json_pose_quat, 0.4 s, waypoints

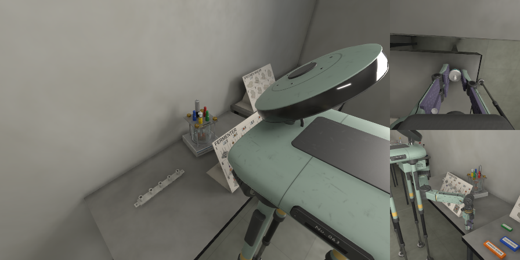R 317 -638 23, 0 0 -100, -100 -7 0, 24. Base. Camera 19 437 862, 61 -50 -61, -66 -75 -4
{"arm": {"position": [0.317, -0.638, 0.023], "rotation": [0.001, -0.732, 0.681, 0.000], "gripper": 0.024}, "base": [0.000, 0.000, 0.000]}

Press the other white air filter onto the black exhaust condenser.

{"arm": {"position": [0.317, -0.638, 0.026], "gripper": 0.011}}
